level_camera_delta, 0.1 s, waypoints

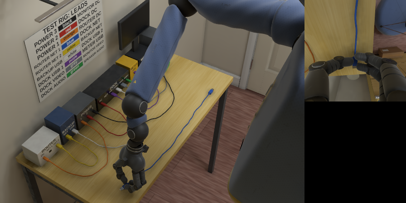R -92 1331 924, -17 97 -19, 72 0 -69, 4, tips 0 -16 159, 15 8 161, -15 14 161. Base. Camera 1370, 0 69 72, 100 0 0

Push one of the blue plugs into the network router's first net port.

R488487505500512499496t500504498i500497498m500498498 B500500500
